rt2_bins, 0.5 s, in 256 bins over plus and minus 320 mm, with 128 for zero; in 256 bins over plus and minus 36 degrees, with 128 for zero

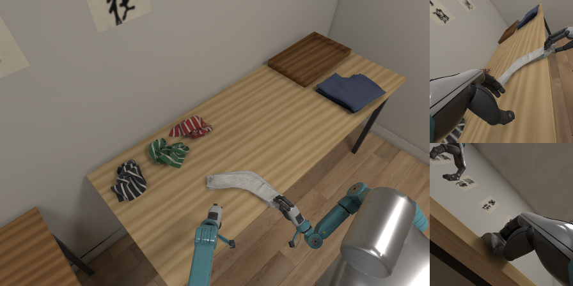R 500 -120 10, 98 0 -17, 17 0 98, 12, tips 15 34 124, 21 61 125, 4 60 125. L 574 175 122, 11 -13 -99, -65 74 -17, 46, tips 15 -17 124, 21 -77 125, 4 -77 125. Base. Camera 200 494 1223, 48 -41 -78, -67 -75 -2

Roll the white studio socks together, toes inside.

0 128 128 127 128 128 128 255 128 130 128 128 125 128 128 125 128 128 128 128 128 128 128 134 128 128 128 128 128 128 128 128 128 128 128 128
